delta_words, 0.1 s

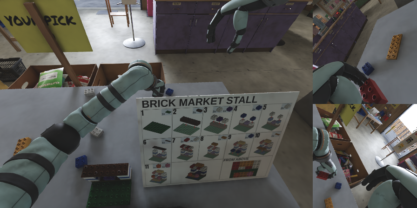R 168 149 331, 0 100 0, -49 0 87, 52, tips 13 7 104, 18 71 105, 3 71 105. L 15 421 396, 1 100 -1, -52 0 -85, 42, tips 13 -12 105, 17 -66 105, 3 -66 105. Base. Camera 1270, 1 77 64, 100 -2 0

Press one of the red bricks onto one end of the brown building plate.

R right 0 tipaway 0 open 1t500501500i500500500m500500500 L left 13 up 47 away 17 tipnear 1 ccw 2 tipright 1 close 15t502472493i500519496m500511497 B500500500
